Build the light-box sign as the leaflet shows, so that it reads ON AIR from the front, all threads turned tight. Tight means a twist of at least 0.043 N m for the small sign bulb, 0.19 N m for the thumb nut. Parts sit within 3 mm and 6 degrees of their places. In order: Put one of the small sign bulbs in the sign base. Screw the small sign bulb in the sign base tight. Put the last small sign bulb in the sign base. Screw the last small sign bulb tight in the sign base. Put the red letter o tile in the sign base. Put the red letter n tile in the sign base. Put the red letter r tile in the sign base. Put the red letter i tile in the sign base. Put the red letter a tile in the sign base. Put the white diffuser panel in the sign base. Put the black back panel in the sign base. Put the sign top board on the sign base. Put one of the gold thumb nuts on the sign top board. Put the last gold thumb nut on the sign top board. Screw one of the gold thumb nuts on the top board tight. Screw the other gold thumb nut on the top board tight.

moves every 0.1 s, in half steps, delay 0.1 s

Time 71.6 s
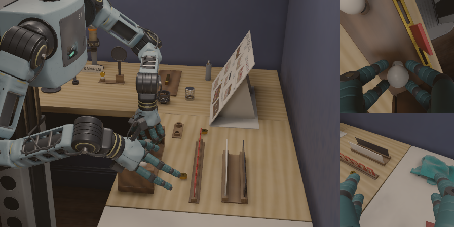C526 R496665517575557533540500408112t519434631i519566631m481566631r481434631e387660525 L484706619500600500413500549025t518520631i519479631m481479630r481521631e480645695

L499500502501384498500t500495500i500504500r500496500
L498500503501428498500t500495500i500504500m500504500r500496500
Lt500495500i500504500m500499500r500501500
Lt500499500i500504500
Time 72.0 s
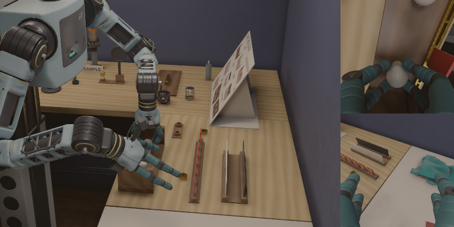C526 R496665517575557532540500408112t519434631i519566631m481566631r481434631e387660525 L484706619500600501402500481015t518515631i519483631m481483631r481517631e475650695

Lt500501500i500504500m500498500
Lt500497499i500502499m500504499r500497499
L499500502500508500500t500493497i500507497m500509497r500491497
L499500502500546500500t500494498i500503498m500506498r500494498
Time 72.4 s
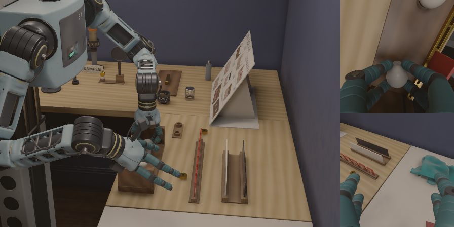C526 R496665517575557532540500408112t519434631i519566631m481566631r481434631e387660525 L484706619500600501403500478011t519513631i519486631m481482631r481517631e475650695

L499500502500590500500t500496499i500503499m500504499r500496499
L499500502500622500500i500504499m500505499r500495499e534464501
L499500502500636500500
L499500502500640500500t500496498i500505498m500506498r500494498
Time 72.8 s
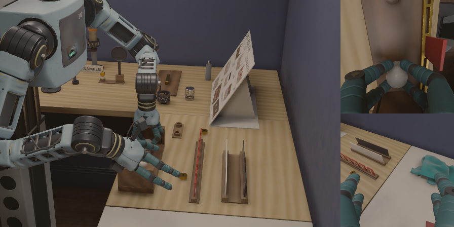C526 R496665517575557532540500408112t519434631i519566631m481566631r481434631e387660525 L484706619501600501404500529008t519511631i519487630m481484630r481516630e478647695

L500500500499640502500i500506498m500506498r500493498
L500500500499640502500t500495498m500507498
L500498500500640500500
L500498500500638500500m500506498
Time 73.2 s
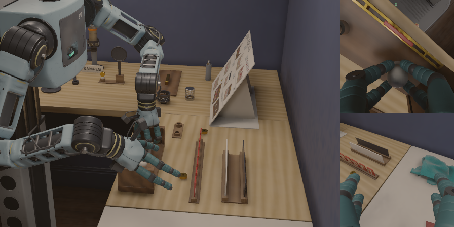C526 R496665517575557532540500408112t519434631i519566631m481566631r481434631e387660525 L484706619500600500458500591007t519511630i519488630m481485630r481516630e483641695

L500500500500636500500e527462492
L500500500500620500500
L500500500500600500500
L500500500500586500500
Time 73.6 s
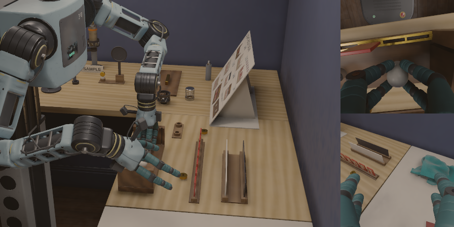C526 R496665517575557532540500408112t519434631i519566631m481566631r481434631e387660525 L484706619500600500533500594007t519511630i519488630m481485630r481516630e487635694

L501498498500580500500
L501498498500578500500
L501498498500578500500
L499498497500578500500
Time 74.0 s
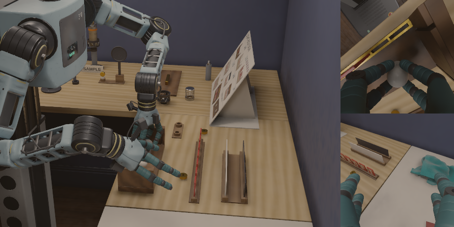C526 R496665517575557532540500408112t519434631i519566631m481566631r481434631e387660525 L484706619500600500573500568007t519511630i519488630m481485630r481515630e489632693

L499500497500578500500
L498498499500580500500
L498498499500580500500
L498498499500580500500
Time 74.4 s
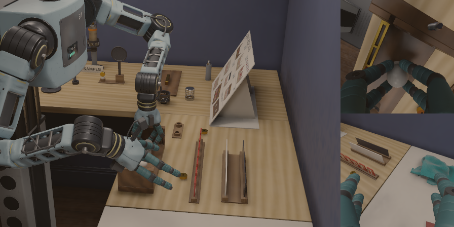C526 R496665518575557532540500408112t519434631i519566631m481566631r481434631e387660525 L484706619500600500596500527006t520510630i519488630m481486630r481515630e491629692

L497498498500576500500
L498498499500560500500e510480490
L499500502500482500500
hold
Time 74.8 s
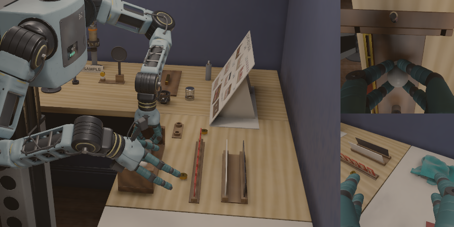C526 R496665517575557532540500408112t519434631i519566631m481566631r481434631e387660525 L484706619500600500599500488003t521507629i519488630m481488629r481516631e492626691

hold
hold
hold
L497500501500520500500
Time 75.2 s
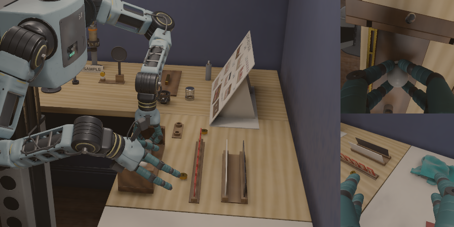C526 R496665517575557532540500408112t519434631i519566631m481566631r481434631e387660525 L484706619500600500600500506004t520509630i519489630m481487629r481514630e492627691

L497500501500536500500
L497500501500534500500
Lt498499500i500503499m500502500
Lm500502500
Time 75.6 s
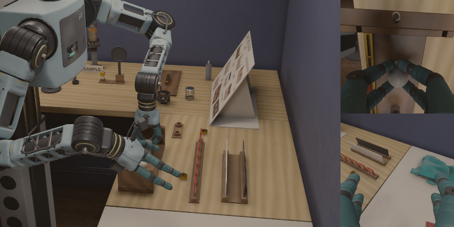C526 R496665517575557532540500408112t519434631i519566631m481566631r481434631e387660525 L484706619500600500600500490003t520507629i519488630m481488629r481516631e492626691

hold
Li500504498m500503499
hold
Lt499501500i500503499m500502499r500494498
Lt499506500i500498500m500498500r500498499
Lt499511501i500493501m500494501r500502500
L500500500t499512502i500491502m500492502r500504501
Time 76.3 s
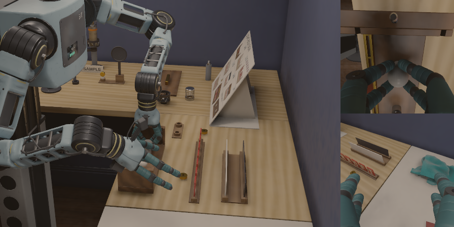C526 R496665517575557532540500408112t519434631i519566631m481566631r481434631e387660525 L484706619500600500599500489006t520510629i519488630m481487629r481517631e492626691

Lt499510502i500491502m500493502
Lt499505501i500495501m500496501r500503500
Lt499501500i500498500r500501500
hold
hold
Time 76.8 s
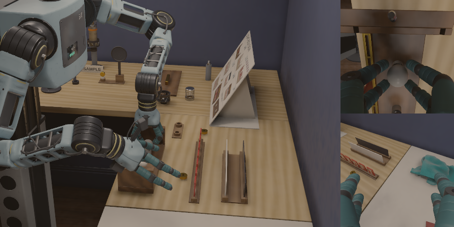C526 R496665517575557532540500408112t519434631i519566631m481566631r481434631e387660525 L484706619500600500599500489025t519521631i519479631m481480631r481520631e492626691

R513504518495492504500t500512500i500488500m500488500r500512500 L499472502
R530510537492484507500 L499442502498498499500
R548516557487476511500t500511500i500489500m500489500r500511500 L504410505497486501500
R557520571484470512500t500510499i500490499m500490499r500510499 L513398510495472502500t500495500i500505500m500505500r500495500
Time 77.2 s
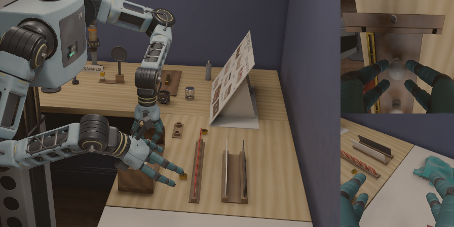C526 R499666521572560535545498411095t519445631i519556632m481556632r481444632e389659524 L484700619500600500599500490025t518520631i519479631m481480631r481520631e493624692

R561522580483466514500t500511500i500489500m500489500r500511500 L525410516489448503500
R562522585483462514500t500511500i500489500m500489500r500511500 L537434521485428506500t500499500i500501500m500501500r500499500
R560522589484460512500t500512500i500489500m500489500r500511500 L543462526483414509500t500496499i500507498m500506498r500493498
R558524590487460511500t500512500i500489500m500489500r500511500 L547480526482410513500t500499500i500501500m500501500r500499500
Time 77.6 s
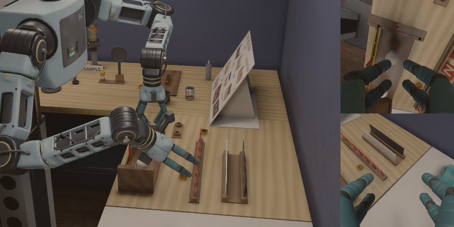C526 R509670535559569542562495422071t519457631i519545631m481545631r481455631e403658517 L489686621499600493598502522018t518517631i519483631m481483631r481517631e492618699

R554524592490458510500t500512500i500489500m500489500r500511500 L547492526482408515500t500496499i500506499m500505499r500494499
R548524594491458509500t500512500i500489500m500489500r500511500 L547496526481410517500t500494498i500509497m500509497r500491497
R542524597493456508500t500512500i500488500m500488500r500512500 L546500528482410520500t500501500i500499500m500499500r500501500
R537524601493456508500t500512500i500488500m500488500r500512500 L545500525483410522500t500502501m500497501r500504501
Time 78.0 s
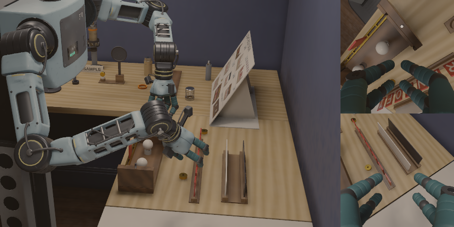C526 R518675551543575550580494440044t519472631i519532632m481532631r481468631e420656517 L497684626497598481571515568005t518512630i519490629m481489629r481510629e486619710

R528524605496456507500t500511500i500487500m500487500r500513500 L545500525484412525500i500495502
R521524606499456506500t500506500i500488500m500488500r500512500 L545500525484412528500e476498530
R515524609502456505500t500504500i500494500m500494500r500506500 L545500525483414530500e477496528
R510528609503456504500t500502499i500497499m500497499r500503499 L545500525484414532500e479496525
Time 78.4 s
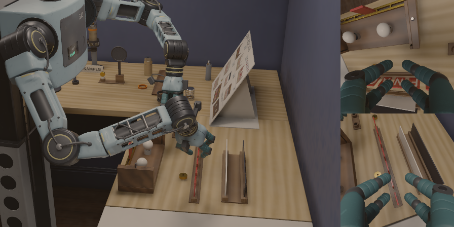C526 R523680569525578557593497463019t519483631i519518632m481518632r481482632e434655524 L505685630495595469523531592013t518515631i519485631m481485631r481515631e481619717

R508542601505460503500t500506498i500493497m500493497r500507497 L545500525485414535500e481498522
R505558585506466501500t500501500i500498500m500498500r500502500 L546500524486416538500
R504568555504478500500 L546498524486418541500
R500566525 L546500524485418542500
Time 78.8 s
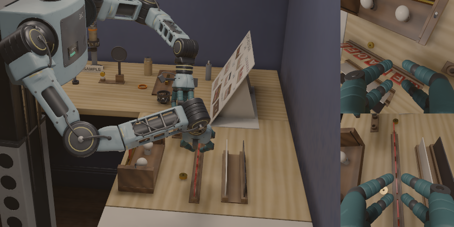C526 R524688586509577563599500486011t519487630i519514630m481514630r481486630e444655533 L513685634494591458468538587013t518515631i519485631m481485631r481515631e477618721

R497544505 L546498524486420545500
R496522500t500499500 L545500523487420548500
L545500523488422550500
L545504523488424550500
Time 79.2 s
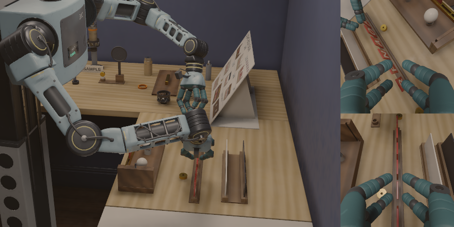C526 R524695588507576564599500489014t519485631i519515631m481515631r481485631e445655536 L522685638492584447423529557013t518515631i519485631m481485631r481515631e476619722

L545520523487428552500
R498498499 L539538520489436549500
L527554513492456535500e512522479
L512558507497476517500
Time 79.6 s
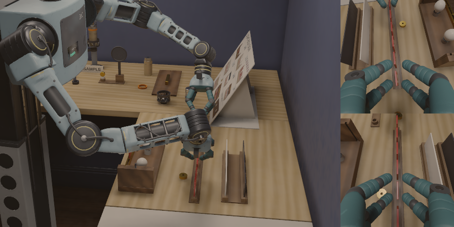C526 R524696588507577564599500488014t519485631i519515631m481515631r481485631e445656536 L529689642491577437402504518013t518515631i519485631m481485631r481515631e476622721

L502544501
hold
hold
hold
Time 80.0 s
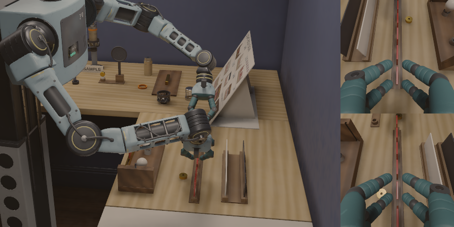C526 R524695588508577564599500488014t519485631i519515631m481515631r481485631e445656536 L530696642492577436401499511013t518515631i519485631m481485631r481515631e477625719

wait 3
R499498497 L499498497
hold
hold
L497498498
hold
hold
